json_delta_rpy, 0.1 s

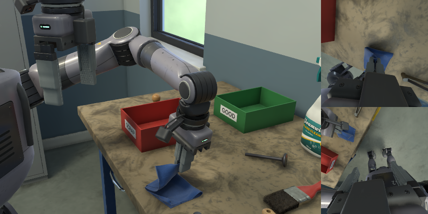R 337 57 305, 0 0 -100, 0 -100 0, 94. L 488 238 68, -16 13 -98, 80 -56 -21, 8. Camera 644 -379 485, -30 87 -39, 95 32 0

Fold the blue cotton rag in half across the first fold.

{"right": {"position": {"x": 0.0, "y": -0.1, "z": 0.0}}, "left": {"position": {"x": 2.9, "y": -2.5, "z": -2.2}, "rotation": {"roll": 2.0, "pitch": 2.8, "yaw": -0.2}, "grip": 0.09}}
